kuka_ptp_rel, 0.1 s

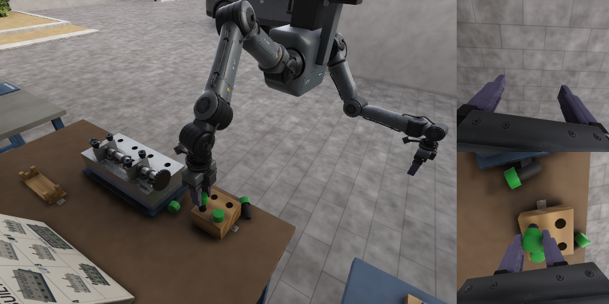R joints 2 130 -67 85 -28 44 77, 153 -787 975, 0 0 -100, -15 99 0, 34. L joints 34 -3 -5 64 1 -98 6, 614 183 746, 0 0 -100, 0 100 0, 94. Torso joints 357. Base. Camera 539 -1103 1526, -53 59 -61, 74 67 1

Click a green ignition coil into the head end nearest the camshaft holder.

R: PTP_REL {A1 0.48, A2 2.36, A3 -1.58, A4 0.67, A5 1.03, A6 1.68, A7 0.24}
R: GRIP(0.0)
L: PTP_REL {A1 -0.08, A2 0.01, A3 0.01, A4 -0.21, A5 -0.01, A6 0.28, A7 -0.01}
SET_torso({t1 2.1})
